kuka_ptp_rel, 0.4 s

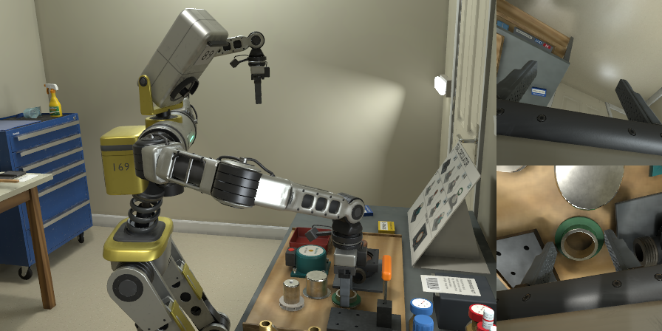R joints 90 51 -112 84 -87 69 -132, 490 -315 34, 0 0 -100, 27 96 -1, 67. L joints 12 132 -1 93 133 -99 2, 311 448 404, 0 0 -100, 0 100 0, 110. Torso joints 400. Base. Camera 288 -1325 615, -1 97 -25, 100 0 -4

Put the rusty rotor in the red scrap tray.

R: PTP_REL {A1 6.83, A2 1.82, A3 3.09, A4 3.07, A5 2.52, A6 8.69, A7 0.50}
L: PTP_REL {A1 -0.07, A2 0.01, A3 0.03, A4 -0.05, A5 0.01, A6 0.00, A7 -0.02}
